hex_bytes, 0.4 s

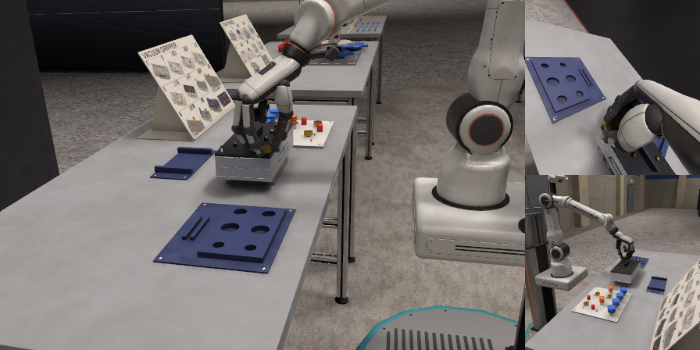R -6 363 1102, 0 100 0, -96 0 -27, 17, tips 22 47 177, 34 84 178, 9 86 177, -14 57 93, -30 55 84. Base. Camera 468, -1 37 93, 100 4 0

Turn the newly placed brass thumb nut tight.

8027FB8068018069EBFFA8158BA79A7F478C7D17FF79A7D78028047C280980E7D1800800800
